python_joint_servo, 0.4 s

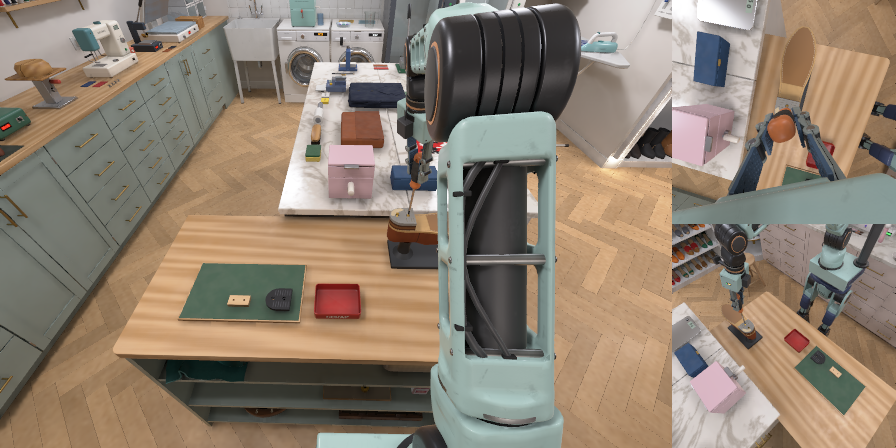R joints -7 33 -13 75 -2 64 60, 637 -60 342, 14 -17 -98, -89 -46 -5, 31. Torso joints 445. Base. Camera 2 137 765, 72 1 -69, 2 -100 0
arm.servo_j([-0.119, 0.575, -0.225, 1.301, -0.042, 1.122, 1.052])
arm.gripper.move(0.031)
torso.move(0.445)
base.move(0.000, 0.000, 0.000)

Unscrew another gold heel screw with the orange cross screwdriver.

arm.servo_j([-0.188, 0.774, -0.415, 0.996, 0.099, 1.424, 1.924])
arm.gripper.move(0.000)
